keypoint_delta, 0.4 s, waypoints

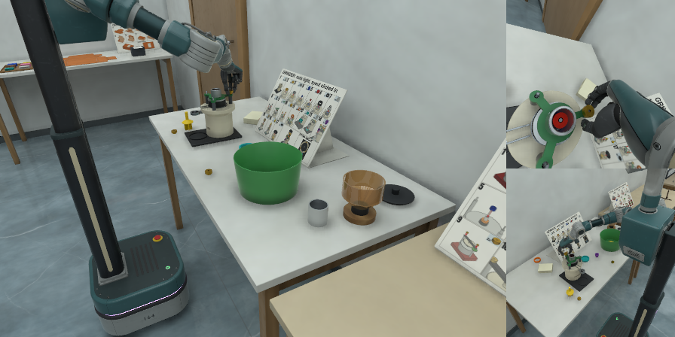R -115 396 1430, 0 100 -3, 36 3 93, 30, tips 14 24 124, 24 69 125, 6 69 125, -10 41 59, -21 40 54. Base. Camera 1333, -2 48 88, 100 4 0

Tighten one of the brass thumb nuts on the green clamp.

R502499499532500496468500507t500500500i500500500m500500500r500499506l501498504 B500500500
